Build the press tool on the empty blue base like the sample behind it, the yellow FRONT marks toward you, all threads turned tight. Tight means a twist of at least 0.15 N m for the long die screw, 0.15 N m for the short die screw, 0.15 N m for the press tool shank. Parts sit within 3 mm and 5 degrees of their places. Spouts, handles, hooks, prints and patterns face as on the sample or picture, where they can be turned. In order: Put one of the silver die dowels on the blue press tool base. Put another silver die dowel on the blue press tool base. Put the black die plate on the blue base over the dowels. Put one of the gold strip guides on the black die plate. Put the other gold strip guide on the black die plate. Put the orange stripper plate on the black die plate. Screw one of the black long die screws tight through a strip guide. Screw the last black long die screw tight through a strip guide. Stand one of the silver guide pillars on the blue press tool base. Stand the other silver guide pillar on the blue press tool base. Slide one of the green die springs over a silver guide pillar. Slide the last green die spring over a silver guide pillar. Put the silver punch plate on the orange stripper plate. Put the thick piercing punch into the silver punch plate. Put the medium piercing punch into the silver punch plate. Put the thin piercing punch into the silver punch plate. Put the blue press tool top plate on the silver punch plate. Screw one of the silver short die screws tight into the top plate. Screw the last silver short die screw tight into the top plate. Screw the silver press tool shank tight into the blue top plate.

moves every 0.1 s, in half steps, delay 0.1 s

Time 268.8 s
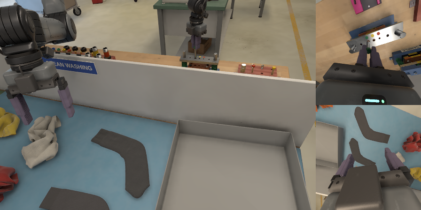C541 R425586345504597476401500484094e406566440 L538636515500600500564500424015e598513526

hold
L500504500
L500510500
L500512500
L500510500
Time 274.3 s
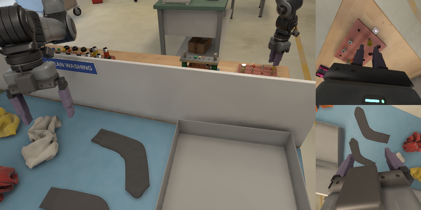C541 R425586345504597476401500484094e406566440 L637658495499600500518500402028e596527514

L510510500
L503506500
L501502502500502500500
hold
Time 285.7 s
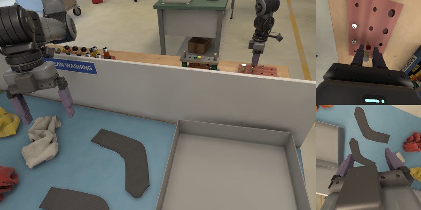C541 R425586345504597476401500484094e406566440 L616660503500600500466500406028e598518519

L497520500
L498516501
L500512500
hold
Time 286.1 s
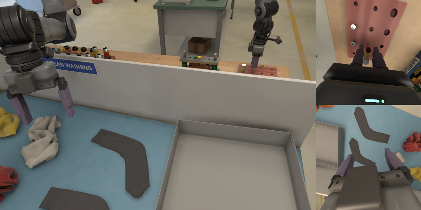C541 R425586345504597476401500484094e406566440 L616664503500600500466500406028e596522520

L502502499
L503500500500500500472
hold
hold
hold
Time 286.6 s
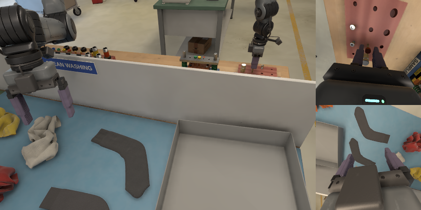C541 R425586345504597476401500484094e406566440 L616665503500600500466500406028e596524520

hold
hold
hold
hold
L500488500
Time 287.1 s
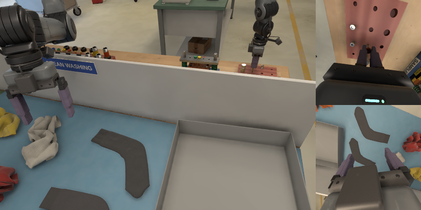C541 R425586345504597476401500484094e406566440 L616665503500600500466500406015e596524520

L500470500
L500448500
L496432501
L474430503
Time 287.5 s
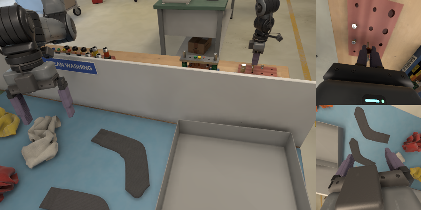C541 R425586345504597476401500484094e406566440 L616658503500600500466500406015e598516519

L447434507
L425442508
L416448510500500503500
L409452511
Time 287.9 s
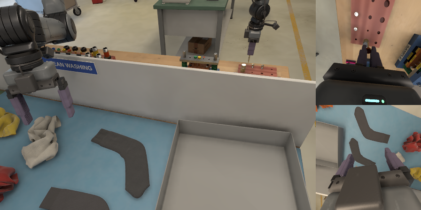C541 R425586345504597476401500484094e406566440 L606643504500600500466500406015e603498513

L407452512498500501500
L405452512
L405454512
L405456512
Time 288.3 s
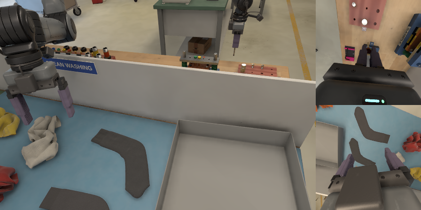C541 R425586345504597476401500484094e406566440 L585632507500600499466499406015e603489507

L403456513
L403464513
L405478512
L416512510
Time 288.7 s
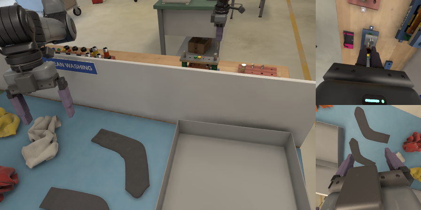C541 R425586345504597476401500484094e406566440 L564623509500600499466499406015e603487506

L433542509
L461554505
L486548501
L499536498
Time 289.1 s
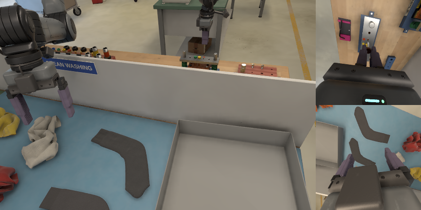C541 R425586345504597476401500484094e406566440 L549630511499600499466499406015e602501516

L500524500
L500512500
L500506500
hold
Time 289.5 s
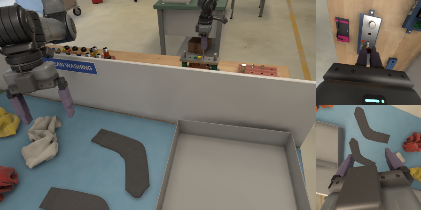C541 R425586345504597476401500484094e406566440 L549635511499600499466499406015e601506519

hold
hold
L500504500
L500510500
L500512500
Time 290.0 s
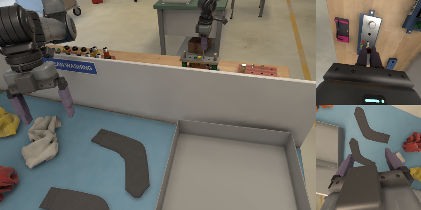C541 R425586345504597476401500484094e406566440 L549636511499600499466499406015e601507519

L500510500
L500506500
L500504500
hold
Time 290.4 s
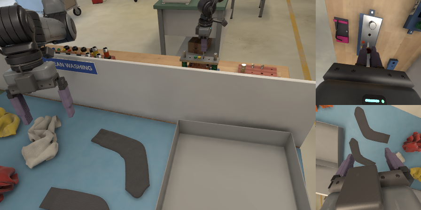C541 R425586345504597476401500484094e406566440 L549638511499600499466499406015e600509520

hold
hold
L500510500
L500522500
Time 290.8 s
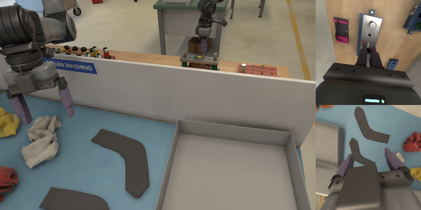C541 R425586345504597476401500484094e406566440 L549639511499600499466499406015e600509520

L498532501
L500538500
L500536500
L498528501
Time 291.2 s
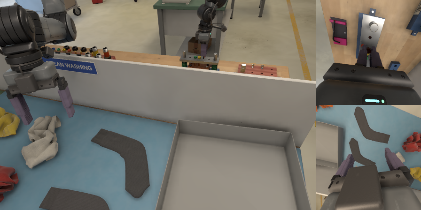C541 R425586345504597476401500484094e406566440 L549646511499600499466499406015e598515523

L500520500
L500514500
L499508498
L500504500
